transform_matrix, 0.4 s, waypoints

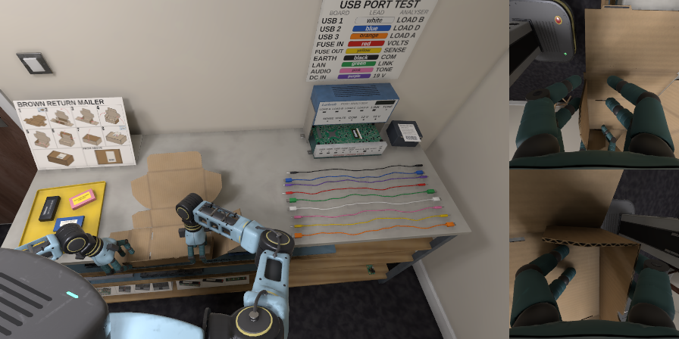R 397 -74 880, -31 -1 -95, -95 -2 31, 57, tips 19 -41 131, 19 33 131, -19 33 131, -19 -36 131. L 384 178 889, 0 -34 -94, 100 4 -1, 33, tips 18 25 131, 19 -25 131, -19 -26 132, -19 26 131. Base. Camera 36 -216 1849, 59 -7 -80, -8 -100 3
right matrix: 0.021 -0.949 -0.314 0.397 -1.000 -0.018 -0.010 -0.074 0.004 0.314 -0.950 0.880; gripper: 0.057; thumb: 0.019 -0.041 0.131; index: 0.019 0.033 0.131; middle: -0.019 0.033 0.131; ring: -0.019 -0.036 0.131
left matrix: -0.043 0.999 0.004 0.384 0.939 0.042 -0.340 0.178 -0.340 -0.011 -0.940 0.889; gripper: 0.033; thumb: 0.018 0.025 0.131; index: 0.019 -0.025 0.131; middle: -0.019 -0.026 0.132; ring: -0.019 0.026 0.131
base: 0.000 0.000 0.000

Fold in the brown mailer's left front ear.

right matrix: 0.020 -0.940 -0.341 0.392 -1.000 -0.018 -0.008 -0.075 0.001 0.341 -0.940 0.874; gripper: 0.036; thumb: 0.019 -0.029 0.130; index: 0.019 0.024 0.129; middle: -0.019 0.023 0.129; ring: -0.019 -0.025 0.130
left matrix: -0.047 0.999 0.016 0.435 0.906 0.050 -0.421 0.135 -0.421 -0.005 -0.907 0.890; gripper: 0.034; index: 0.019 -0.024 0.131; middle: -0.019 -0.025 0.131
